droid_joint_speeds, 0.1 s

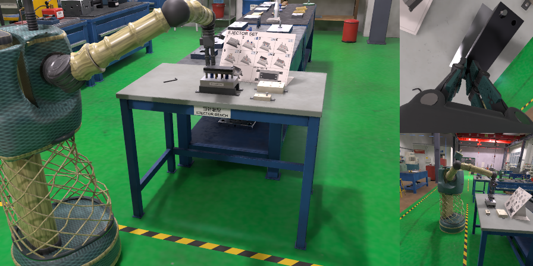R joints 127 38 48 86 117 76 83, 842 -298 159, 3 -4 -100, -75 -66 0, 11. Torso joints 552. Base. Camera -621 -1765 706, 62 66 -42, 72 -69 -3

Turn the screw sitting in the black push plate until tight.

[-0.06, 0.07, 0.13, 0.03, -0.10, 0.00, -0.89, 1.00, 0.000, 0.000, 0.000, 0.00]
